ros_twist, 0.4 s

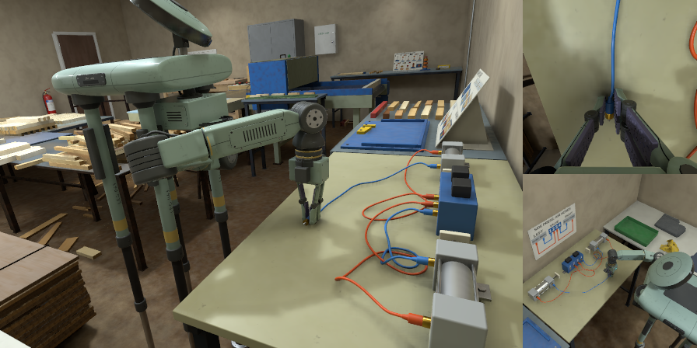R 575 -120 869, -1 -4 -100, 99 -10 0, 12. Base. Camera 838 -840 1255, -45 83 -33, 89 45 -9

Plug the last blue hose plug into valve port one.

twist: {linear: {x: 0.037, y: 0.033, z: 0.085}, angular: {x: 0.00, y: 0.00, z: 0.31}}
gripper: {position: 0.000}
cmd_vel: {linear: {x: 0.000, y: 0.000}, angular: {z: 0.000}}
